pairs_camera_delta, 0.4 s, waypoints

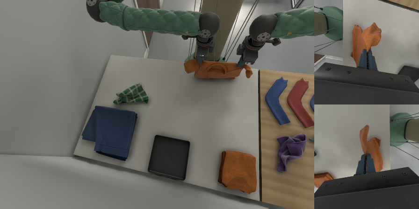R 216 -225 753, 13 35 93, 20 -93 32, 4. L 402 -196 717, 13 35 93, -21 92 -32, 4. Base. Camera 881, -13 -35 -93

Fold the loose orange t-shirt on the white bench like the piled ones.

R: position x=-4 y=+47 z=+18 rotation rx=-0.1 ry=+0.1 rz=+0.2 grip=+2 | L: position x=-4 y=+47 z=+19 rotation rx=+0.0 ry=-0.4 rz=+0.0 grip=-4 | base forward=+0 left=+0 turn_left=+0.0
